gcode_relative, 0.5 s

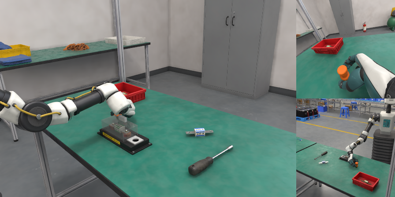R 671 -248 42, 18 74 -64, 97 -24 0, 47, tips 15 16 125, 24 78 126, 6 78 126, -10 40 66, -21 39 59. Base. Camera -160 -979 513, 78 52 -35, 54 -84 -4

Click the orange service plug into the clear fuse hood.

G91 G1 X0.2 Y-0.3 Z0.1 A0.0 B0.0 C0.0 S24.3
M100 (thumb) -0.1 4.5 0.2
M100 (index) 0.0 -8.3 0.1
M100 (middle) 0.0 -5.9 0.1
